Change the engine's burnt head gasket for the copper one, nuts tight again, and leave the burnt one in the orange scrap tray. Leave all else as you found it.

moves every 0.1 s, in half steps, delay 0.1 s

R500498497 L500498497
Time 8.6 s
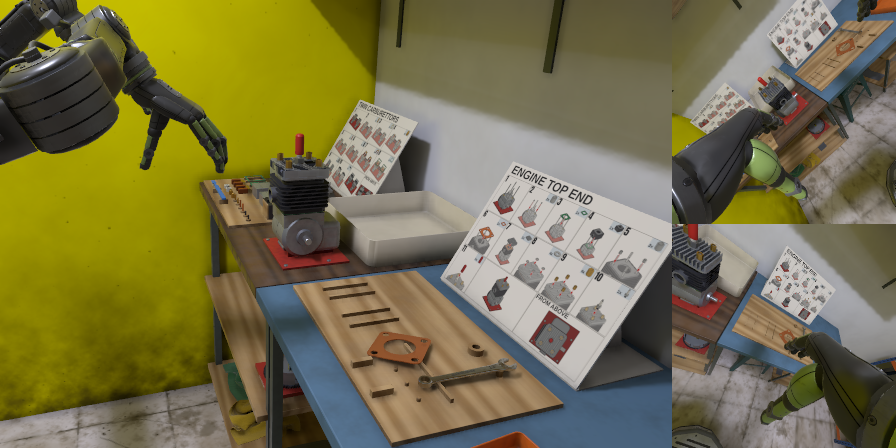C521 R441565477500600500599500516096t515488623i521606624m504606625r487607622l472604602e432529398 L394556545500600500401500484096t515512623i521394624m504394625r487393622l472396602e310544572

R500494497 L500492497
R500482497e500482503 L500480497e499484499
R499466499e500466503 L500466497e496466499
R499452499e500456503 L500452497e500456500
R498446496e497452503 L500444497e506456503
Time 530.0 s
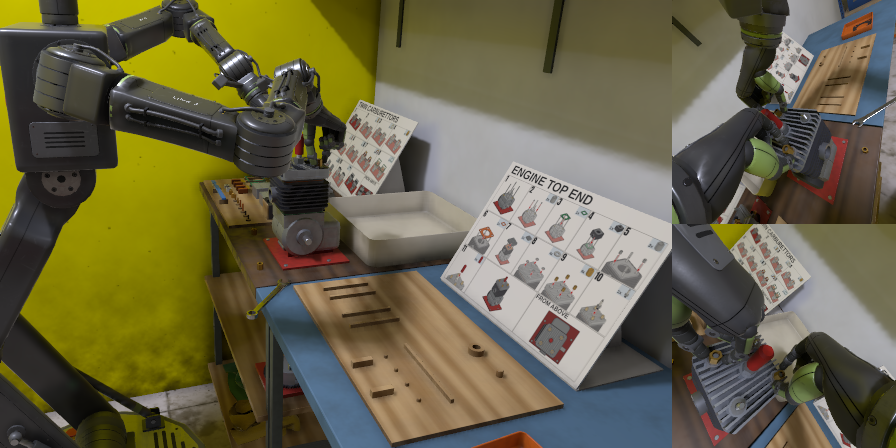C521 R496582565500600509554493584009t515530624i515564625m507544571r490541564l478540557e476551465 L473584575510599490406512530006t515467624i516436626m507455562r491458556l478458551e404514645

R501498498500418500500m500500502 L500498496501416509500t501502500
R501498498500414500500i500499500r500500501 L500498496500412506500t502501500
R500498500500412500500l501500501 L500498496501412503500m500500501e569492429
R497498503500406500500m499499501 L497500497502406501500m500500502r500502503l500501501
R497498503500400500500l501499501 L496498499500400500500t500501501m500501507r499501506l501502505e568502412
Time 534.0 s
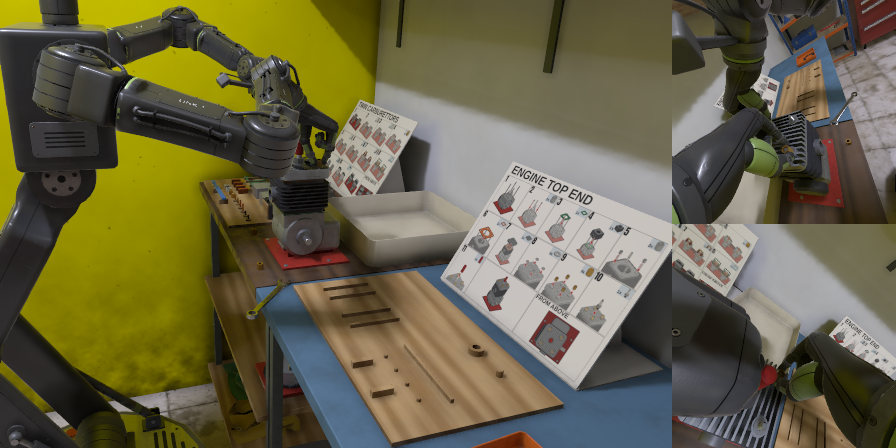C521 R496582565505600508593492536001t514536624i516559625m507545563r490543556l478542551e476556477 L473585575507598483433517572001t516463623i515440626m506454563r490458556l478458551e400520649

R503466497t499498500i500503500 L492474499t501503500i500498500
R502448490t500497499i500505500 L486458503500498500500t501504500i500496500
R481456465497492501500t501496499m500500501 L475456516502488501500t500504500
R456476441497484501500m500498504r500499502l500500503 L464466527502476501500t499504501i499497500m500500503r500502503l500501503e452454510
R443492430500480500500t501497500m500499507r500498506l501498505 L454488538503464503500m500502506r500502506e440454512
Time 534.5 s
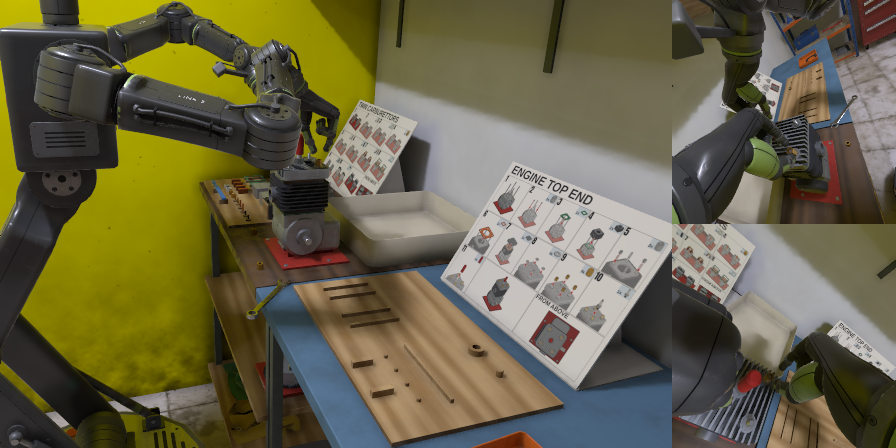C521 R494574560505600508591493540008t514531624i516563625m507545563r490543556l478542551e476552471 L470577578508598484428517568008t516468624i515436626m506454563r490458556l478458551e392513651

R438502426500478500500i499501500m500500505r500498504l501497506 L445510546502454505500t499503500m500502508r500502506l501502506e435486521
R431516432500474500500m500500503r500498506l500499503 L450534550502448505500t499502500m500501504r500500503e443524528
R423532444502468501500m500500502r500499505l500500502e470514419 L460556551502442507500i500501499m500500502r500500502l500500503
R423552465502464501500l500500502 L471574545501448509500m500500502r500500502l500500502
R431574490501464503500m500500502 L481582534500460506500m500499503
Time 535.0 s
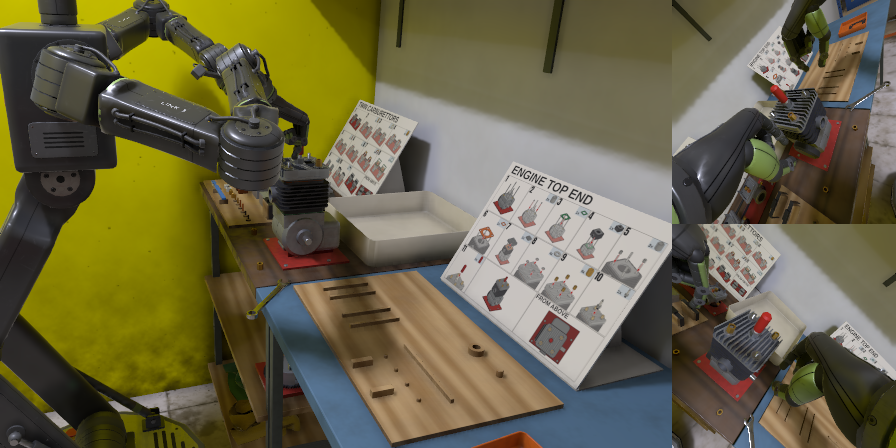C521 R475578543504599510578491561010t515529624i515565625m507543570r490540564l478540557e470556449 L457585591509599490405512529010t515471624i515435625m506457570r490460563l478460558e379519657

R447592504501472503500m499500502r500500501 L491590520501474503500m500500502r500500502
R466600505502482501500m499500502r500500501l501500501 L497592508m500500502r500500502l501500501
R485604501502490501500m500500502 L499594502500498500500m500500502e524556498
R494606500m500500502 L498594499m500500502e525554496
R496608499m500501502l500499501e481530493 L497592497e522558493
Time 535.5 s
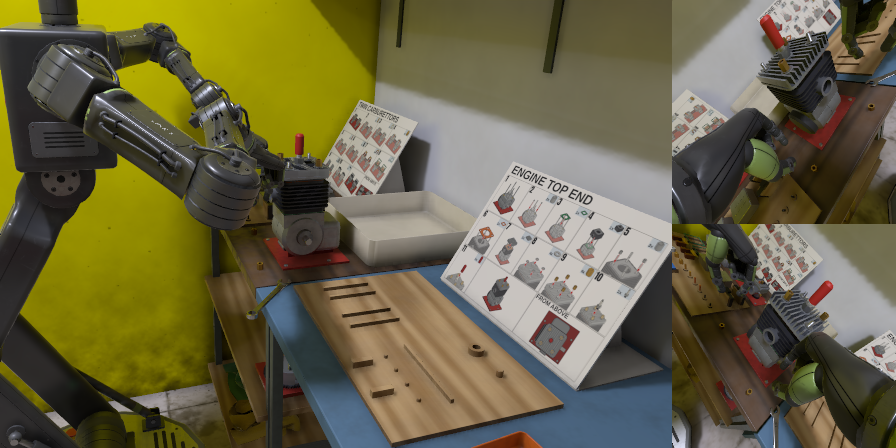C521 R465605543501599511565491575010t515529624i515565625m506543573r490540566l479540559e461570443 L455611595508599491401509513011t515471624i515435625m506457573r490460566l479461559e384535658

R498606499e470540493 L496588499e520562492
R501588498e467544496 L498574499
R497572497e477532500 L498558499
R498544499 L498536499
hold
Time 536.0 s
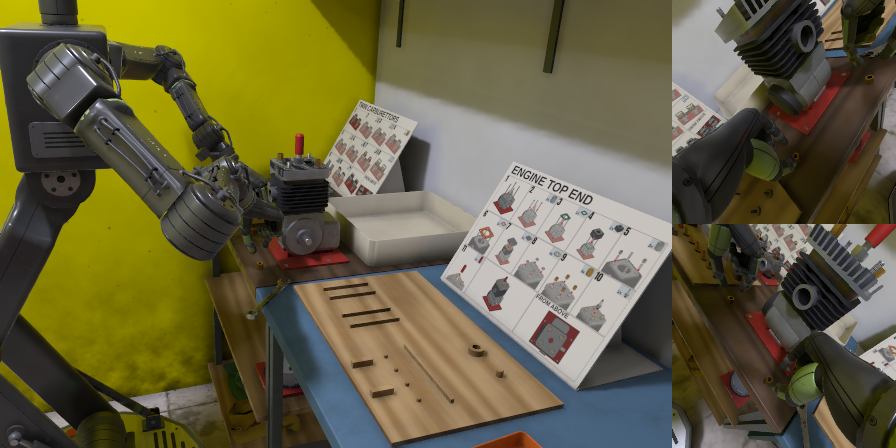C521 R465630543500599511565491575011t515529624i515565625m506544574r490540566l478539560e455578442 L454632595507599491401509514010t515471624i515435625m506457574r490460566l479461559e387548656

hold
hold
R499498497
hold
L499496497
hold
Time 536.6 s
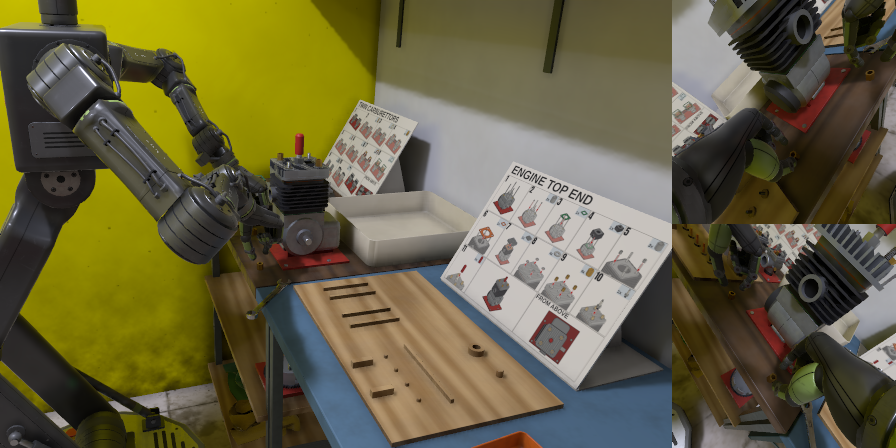C521 R465631543501599512566491575011t515529624i515565625m506544574r490540566l478539560e455579442 L455633595508599491401509514010t515471624i515435625m506457574r490460566l479461559e387548656

hold
R498500499 L498502499
R499514502500504500500 L502516501
R500530504502508501500 L503528503502502501500
R501532503 L501530503
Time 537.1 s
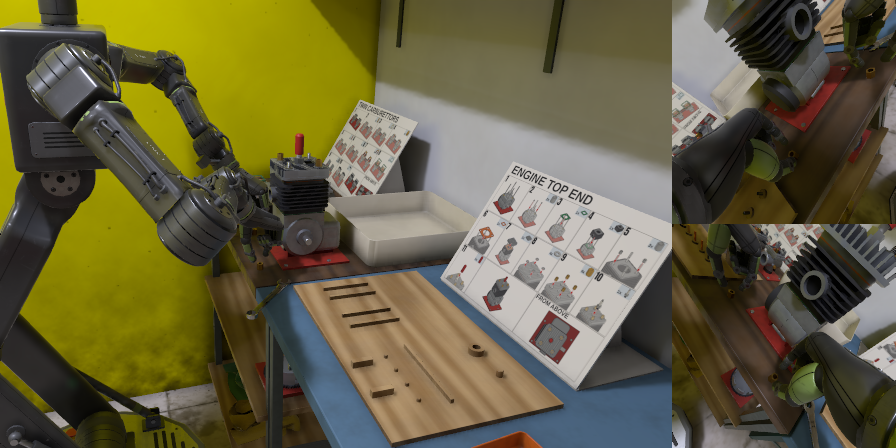C521 R465634544500599512568491573011t515529624i515565625m506544574r490540566l478539560e454581443 L455636596507599491401509514010t515471624i515435625m506457574r490460566l479461559e388550655

R497524501501502498500 L498526499
R496514499 L499514497
hold
L498500499
hold
Lt501500500
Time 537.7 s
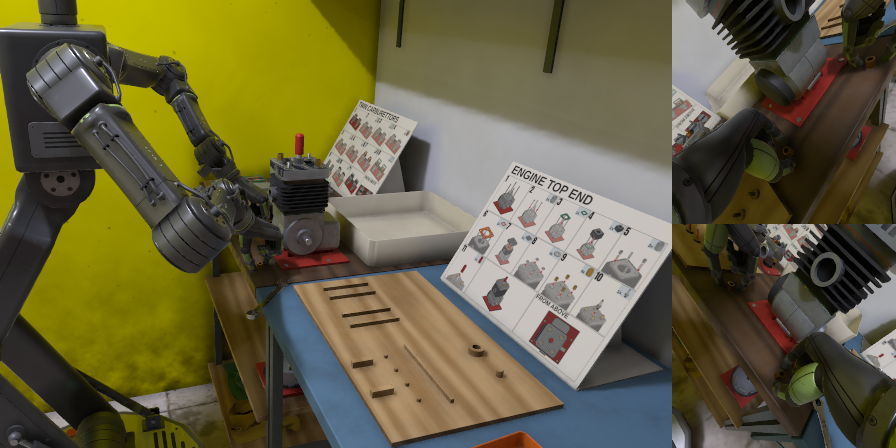C521 R465638544501599512568490572011t515529624i515565625m506544574r490540566l478539560e452583444 L455640596507599492401508515010t515471624i515435625m506457574r490460566l479461559e388552655

hold
R501498498
R501496498
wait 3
Rt500504500i501495500 Lt500496500i500504500
hold
Ri500495500 Li500504500
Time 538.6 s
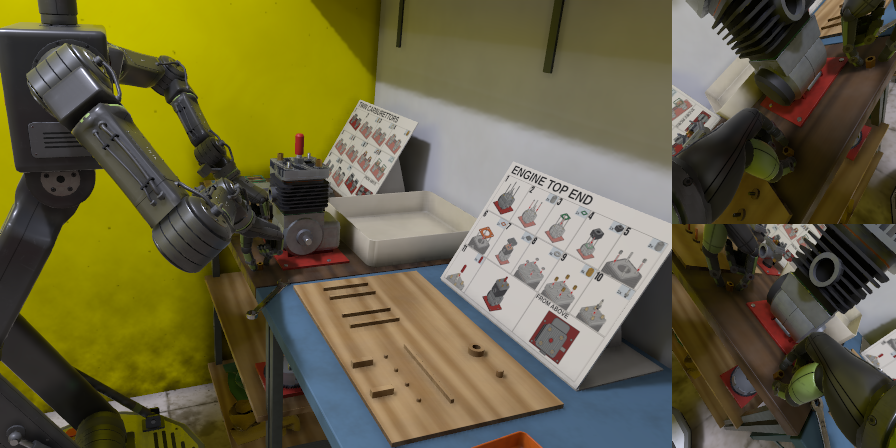C521 R466638544501599512568490572006t515531624i516561626m506544574r490540566l478539560e453583444 L455640596507599492401508515007t515469624i515438625m506457574r490460566l479461559e388552655

Rt500503500i500495500 L498500499500500500500t500496500i500504500
Rt500503500i500495500 Lt500496500i500504500
Rt500501500 Lt500496500i500505500
Rt501503499i501496498m500500499r500500499l501500499 Lt500499500i500501500
Rt501507498i501493497m500500497r500500497l501500497 Lt501495498i501504498m500500499r500500499
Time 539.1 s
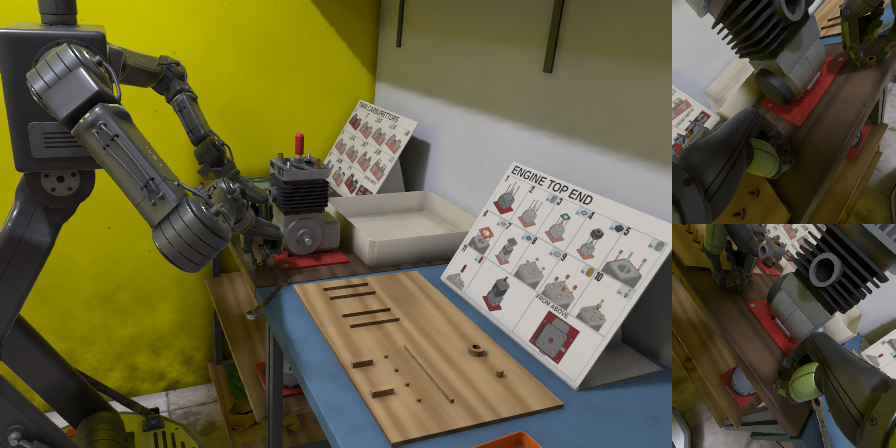C521 R466637544501599512568490572003t515532624i516557626m506544574r490540566l479539560e453583444 L455640596507599492401508515003t515467625i516441626m506457574r490460566l479461559e388552655

Lt501492497i501507497m500500497r500500497l500500497
Rt500508498m500500497r500500497l501500497
Rm500500497r500500497l501500497 Lm500500497r500500497
Rm500500497 Lm500500497r500500497l501499498
Rm500500497r500500497l500500498 Lm500500497l501499498
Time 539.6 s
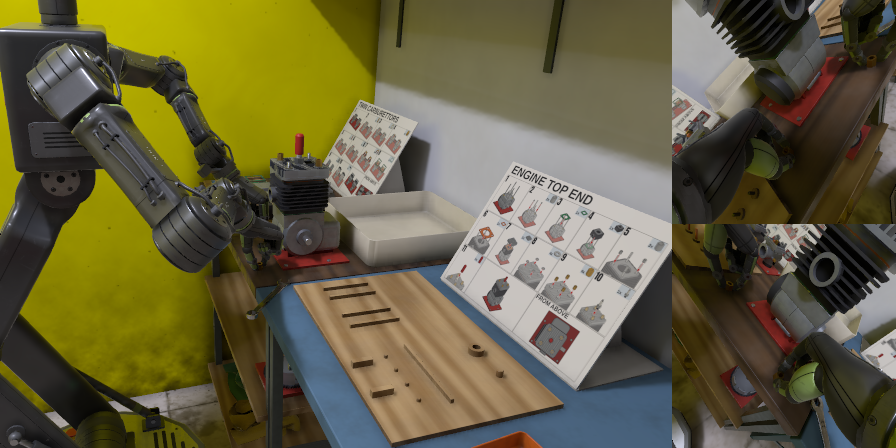C521 R466638544501599512568490572002t515533624i516557625m506544569r490540561l479539555e453583444 L455640596507599492401508515002t515466624i516442625m507456570r490460561l479460556e388552655

Lm500500497r500500497l501499498
Rt501507498m500500497r500501498l500501499 Lm500500497r500499497l500500498
R498484499 L500482500
R498458499 L500454500m500500497l500499498
R498428499m500500498r499501498l500501499 L499422497e496444511
R498406499 L499402497m500499498r500499499e497428509
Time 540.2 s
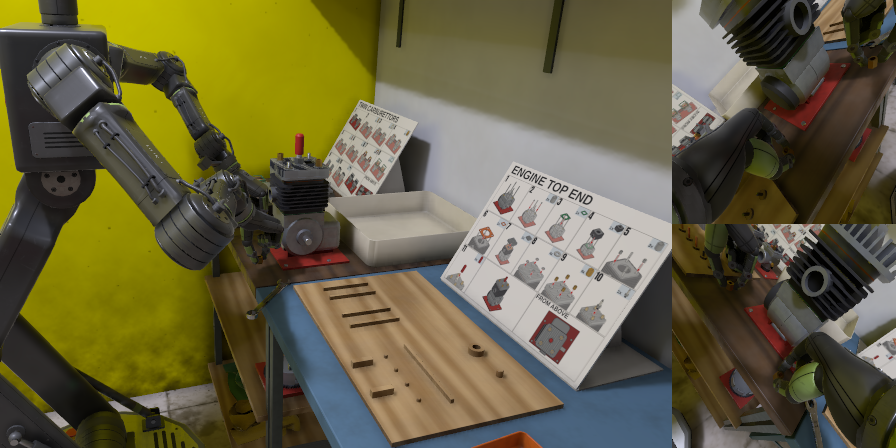C521 R466629544501599512568490572002t515533624i516557625m506544566r490541559l479540553e455580443 L455631596507599491401509515002t515466624i516442625m507456565r490459558l478459553e387546656

R498394499 L499390497
R499392497e534454506 L498386499
R499394497e536450511 L498388499
R500392500 L499388497
R498392499 L505388498500498500500e483430494
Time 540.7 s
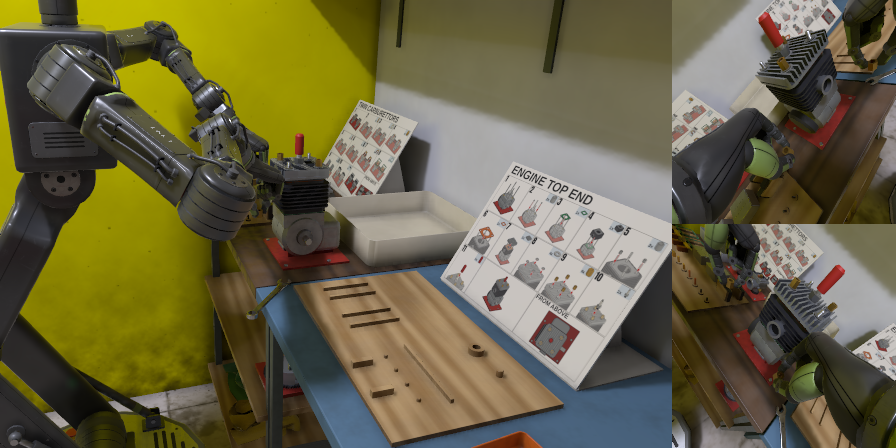C521 R465600544502599512568490572002t515534624i516557625m506544565r490541558l478541552e463568445 L456600596508599492401509514002t515466624i516442625m507455564r490458558l479459552e381526658

R498392499 L514390497500494500500e494430487
R510400497500486500500 L536402494501482503500
R531412492503460499500 L565422492501468503500
R547432494506440496500 L588444486501458503500
R554454505508430495500 L601460480501452503500e606456432
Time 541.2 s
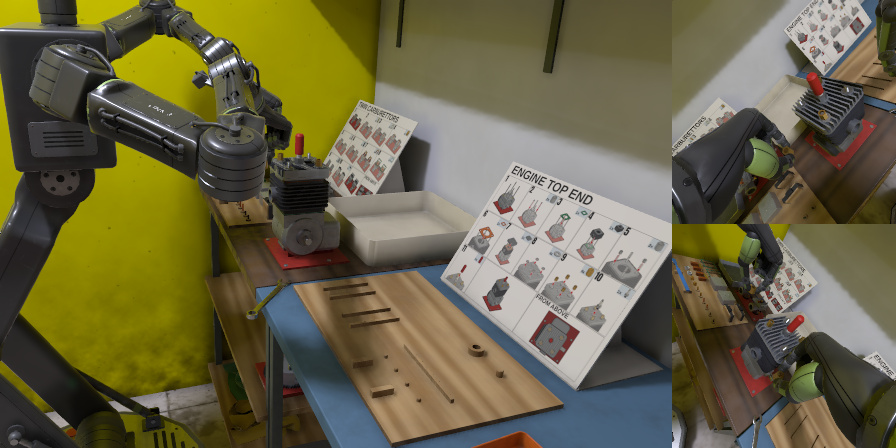C521 R471575543500599513546488588002t515534624i516557625m506544565r490541558l478541552e467553442 L470577595508600494401507492002t515466624i516442625m507455564r490458558l479459552e391510651

R548478531510432495500 L597482463502452501500
R536502564508444496500 L581502442503454499500
R518520573505462498500 L556520442501464498500
R505526555503478499500 L531526456501476498500
R498518529501488498500t502508498r500501500l500501500 L513520477501488498500
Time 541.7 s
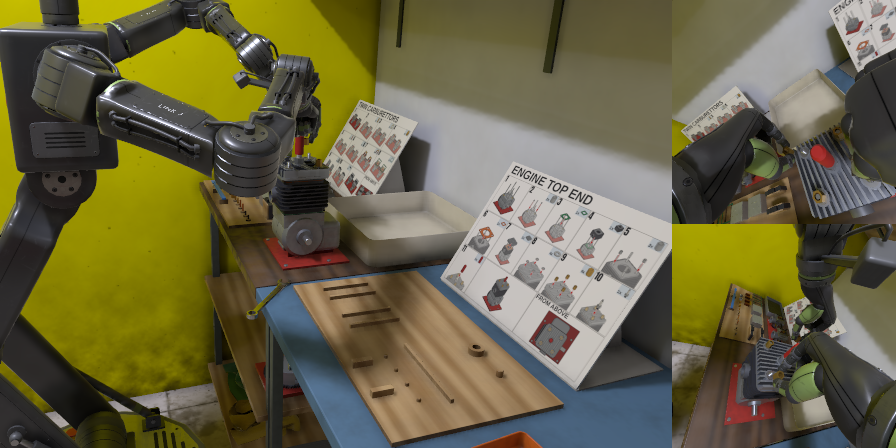C521 R480576557495598518503482598002t515534624i516557625m506544564r490541558l478541552e471556453 L490579582508600498410506457002t515466624i516442625m507455564r490458558l479459552e417507630

R497508509 L502506490e514502484
hold
L496498500500500500500
hold
R497498501 L499502504
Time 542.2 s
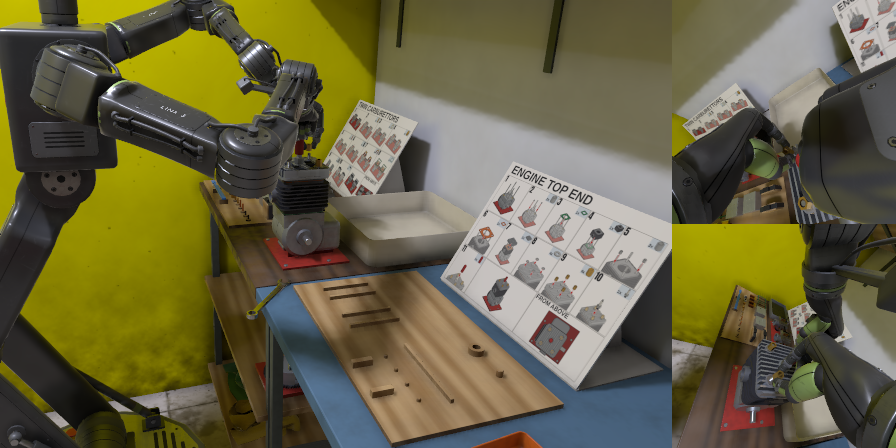C521 R480577558496598518501482598002t516534624i516557625m506544564r490542558l478542552e472557454 L490580581509600498411507455002t515466624i516442625m507455564r490458558l479459552e419507628

R495500502500498500500 L501506503499498502500
L501506503497498501500
R496502500 L499506502
R496504500 L497504501
R497504501 L497506501
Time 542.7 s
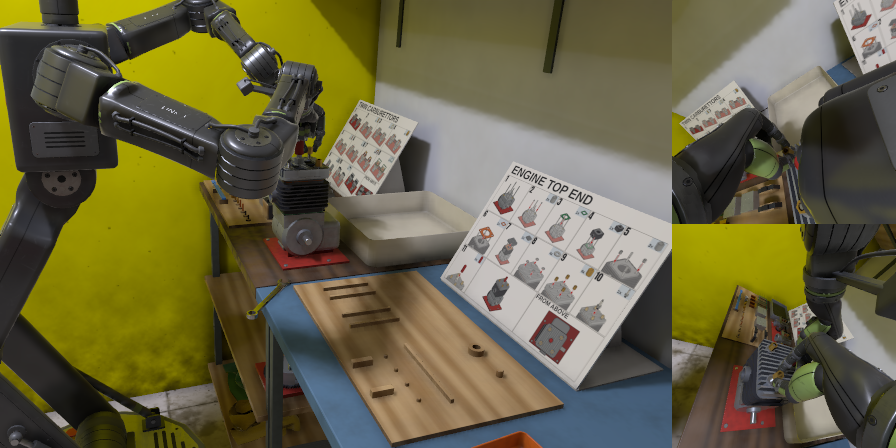C521 R479578558495598518500482598002t516534624i516557625m506544564r490542558l478542552e471557455 L491582581508600497411506454002t515466624i516442625m507455564r490458558l479459552e419508629

R499502502 L497506501
R499504502 L497506501
L497506501
hold
hold
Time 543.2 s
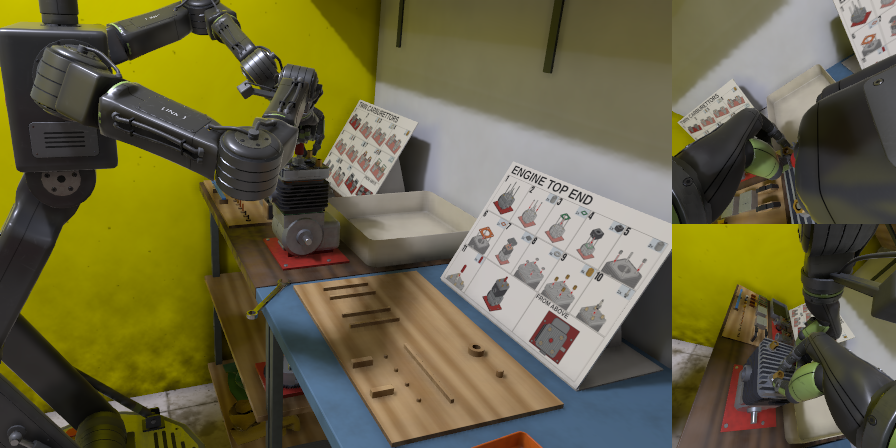C521 R479579559495598518500482598002t516534624i516557625m506544564r490542558l478542552e471558455 L490584581508600497411506454003t515466624i516443625m507455564r490458558l479459552e420509629

hold
hold
R495498502
hold
hold
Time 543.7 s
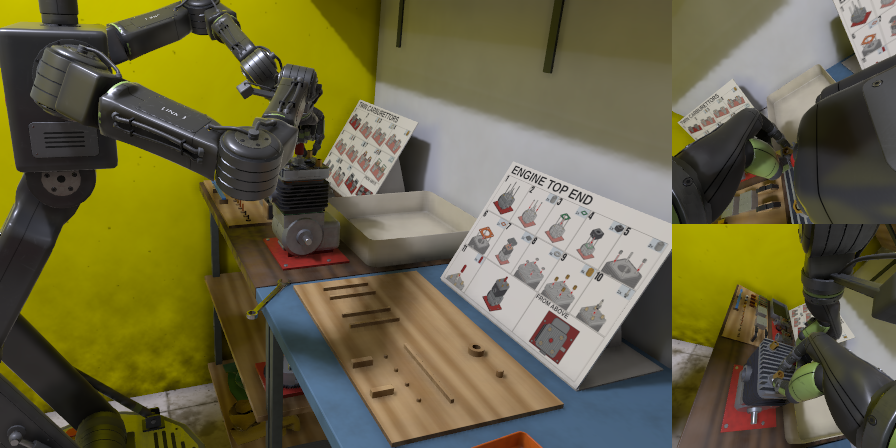C521 R479579559495598518500482598002t516534624i516557625m506544564r490542558l478542552e471558455 L490584581508600497411506454003t515466624i516443625m507455564r490458558l479459552e420509629

hold
R497502501t500510497i501492498r500501499l501500499 Lt500490498i501508498r500499499
R497504501i501491498m500501499 L497500501m500500499l500500499
R497504501t501510497l500500499 L497502501
R497504501500502500500i502490497r500500499 L497504501500502500500t501489497r500499499
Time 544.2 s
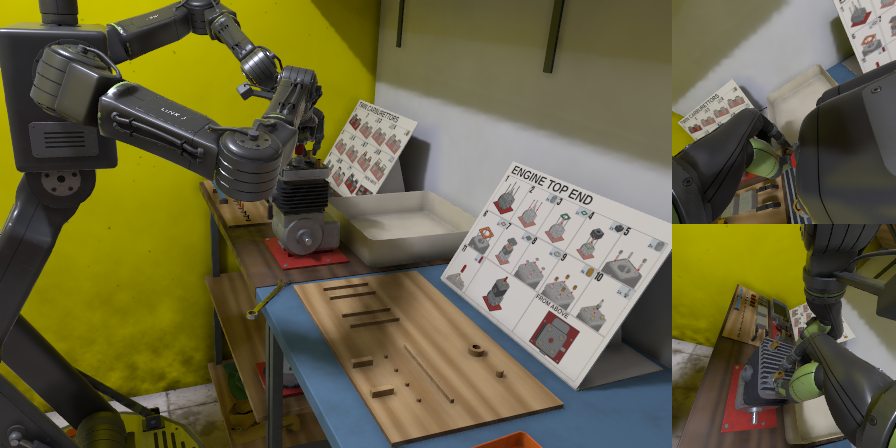C521 R479580559495598518500482598002t515534624i516558626m506545564r490543557l478542552e471558455 L490583581508600497411506454002t515466624i516443625m507455563r490458557l478459551e420509629

R497502501500514500500 L499504502500514500500
R496500500499530502500 L499504502500532500500
R495498502495550502500 L499504502500556500500e472510536
R495498502491566501500 L499504502498574499500
R495498502493566502500 L499504502498574499500e468510535
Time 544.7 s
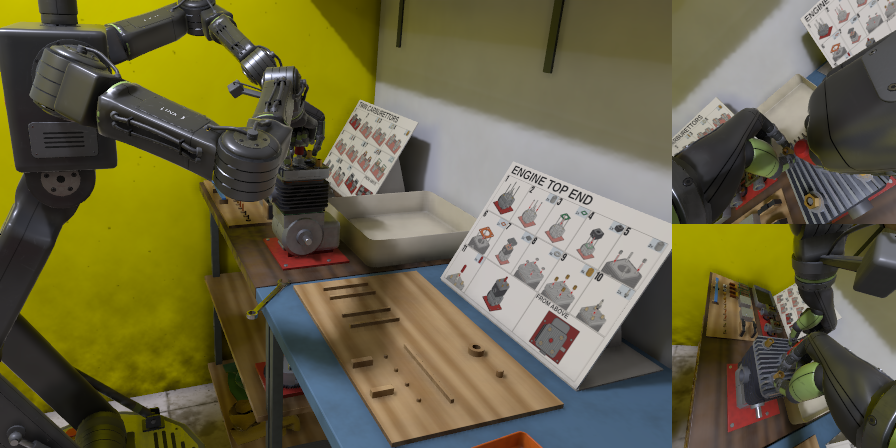C521 R479581559500599516535485592002t514535624i516558626m506545564r490543556l478542551e472558455 L491584581506600494401506491002t515466624i516443625m507455563r490457556l478459551e414511636

R497498501494562504500 L499504502500568500500e478498520
R498498499494558504500 L500504500500562500500
R496498500495552502500 L500502500498558499500
R496498500497548503500t504509497m500500499 L501502498499554497500e499554521
R496498499497550503500 L503502499499556497500e502580522
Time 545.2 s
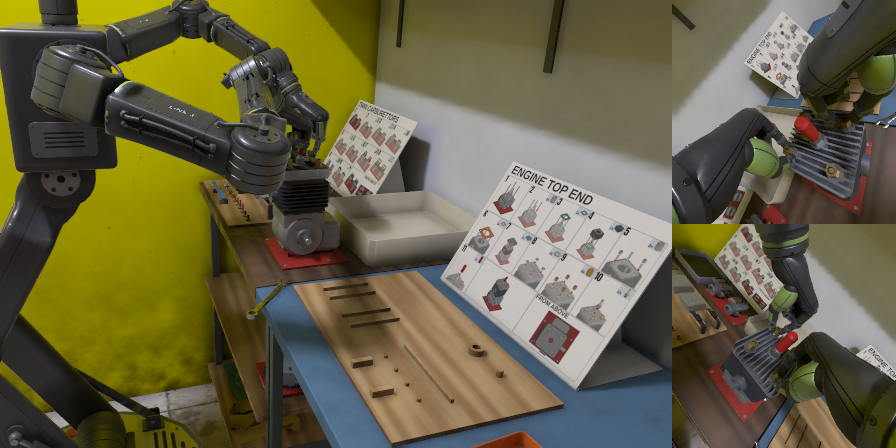C521 R479581559503599511577491563002t514535624i516558626m506545563r490543556l478542551e474559466 L491584581503600492412506547002t516466625i516443625m507455563r490457556l478459551e410516641

R496498499497556503500 L501502498498562499500e512602513
R496498499497562501500e508494565 L501502498498568499500e519604494
R496498500500568500500e513464569 L501502498498576499500t498490497m500500499
R494498498500574500500e514440571 L501502496498582499500
R494498498497576501500e512416572 L500502496499584497500
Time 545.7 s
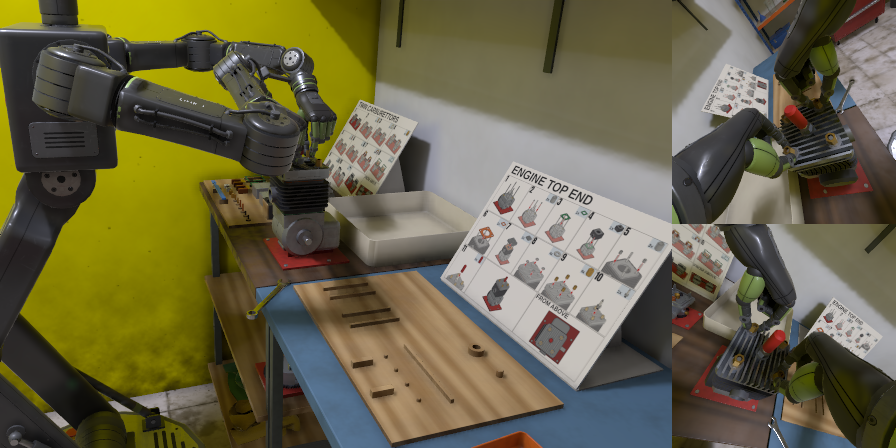C521 R479581558507599508599493508002t515535624i516558626m507545563r490543556l478542551e477552482 L491584581496600491459506591002t517466624i516443625m507455563r490457556l478459551e417536638

R494500500497576501500e507384573 L500502496499586497500
R496498499498568499500e497390565 L500502496498578499500
R497496497500558500500e489422553 L498502495498562499500
R497496497499538502500e490454533 L500498496500540500500i502510497
hold
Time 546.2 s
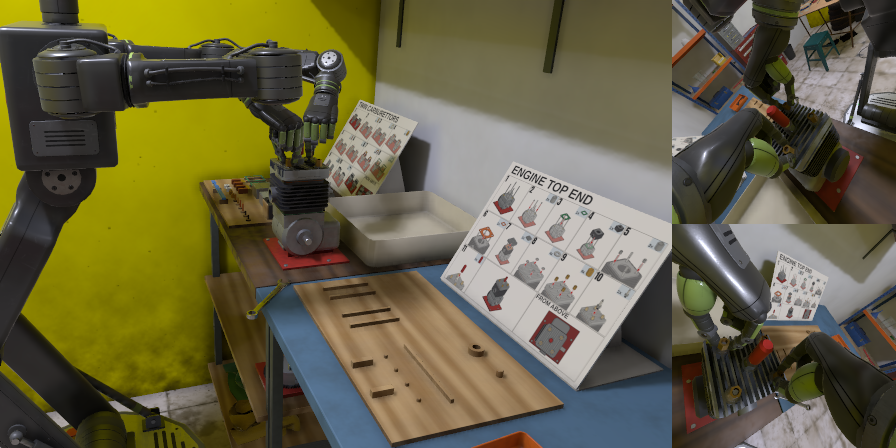C521 R479582558509600502588493453002t516535624i516558626m507545563r490543556l478542551e476529497 L491585581492599493519508598002t516465624i516442626m507455562r490457556l478459551e430539621

L497498497501504498500
R498498499500500500500
R498498499t500508498i501489496
hold
hold
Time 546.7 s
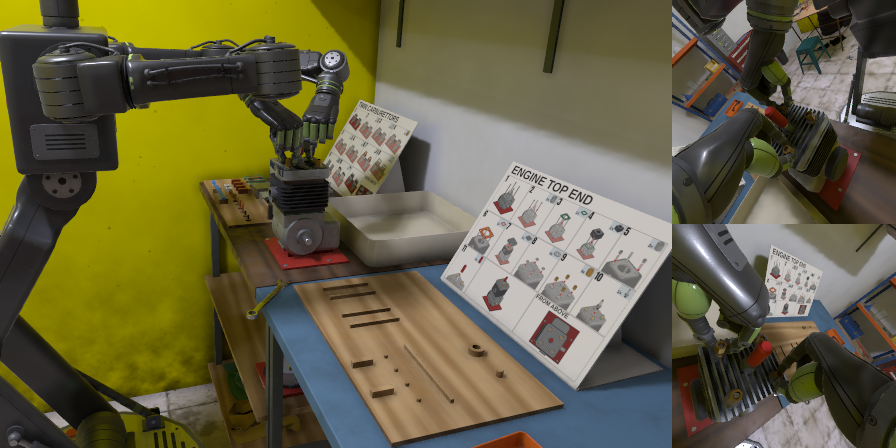C521 R479582558508600502588493452002t517535624i516558626m507545563r490543556l478542551e476529498 L491585581493600494521508598002t515465624i516442626m507455562r490457556l478459551e430539621

R496500500500496500500t500506499i501493498e499494502 L496498499502498501500t499494498i500506498
R495500502500492500500t500501500i500499500e497482501 L495498502502494501500t500499500i500502500
R497500503500480500500t500498500i500501500e497464490 L495500502500482500500t500502500i500498500
R497500501500462500500t500496500i500503500e500462472 L495498502500462500500t500504500i500497500
R498498499500432500500t500496500 L495498502500432500500i500496500
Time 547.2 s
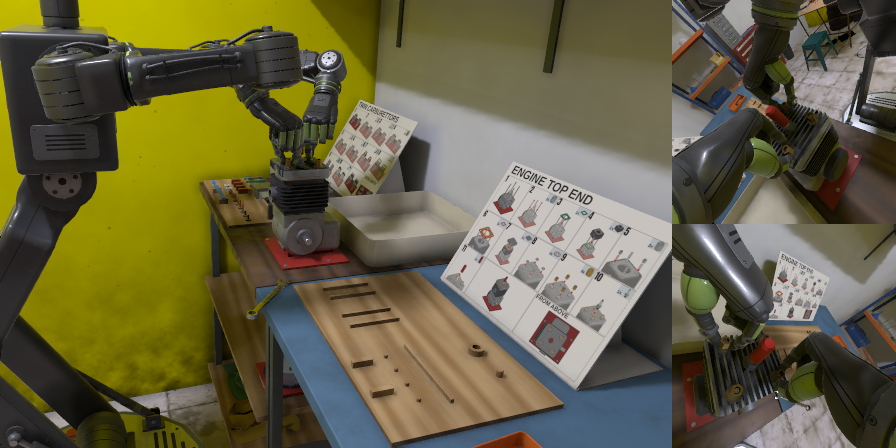C521 R479582559508600503594493467005t517533624i516561626m507545563r490543556l478542551e475522495 L490585581493600493505507600005t515467624i516440626m507455562r490457556l478459551e427539627

R499498497500408500500t500498500 L496498500500408500500
R497498497500406500500t500501500e508498398 L496496499501406498500i500499500e434472574
R498498495500412500500i500500499 L496496499501412498500i500500499
R500496496503420499500 L496496499500420500500i500499499m500500501e461444530
R501498496505432498500 L497498497498430499500i500499500m500500502r500501502l500501501
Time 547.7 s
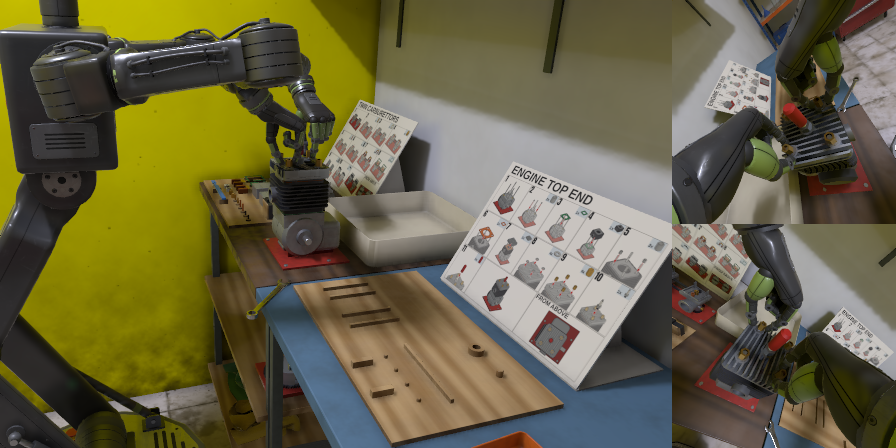C521 R478582559504600508588493548007t517532624i516563626m507545563r490543556l478542551e477522470 L490585582500600492431506572009t515470624i516437625m507455562r490457556l478459551e411530644

R501498498505438498500e490508435 L497496497498438499500m500501504r500502503
R501500498503440497500 L494498498499440502500i499500500m500500506r500503504l501502505e498460493
R501498498504440495500 L496498499499440502500r500503504e501488496
R499498497506440496500 L497500497500440500500m500500503r500501505e510516495
R499498497507440498500 L499498497500440500500m499500502r500499504l500500502e517536494
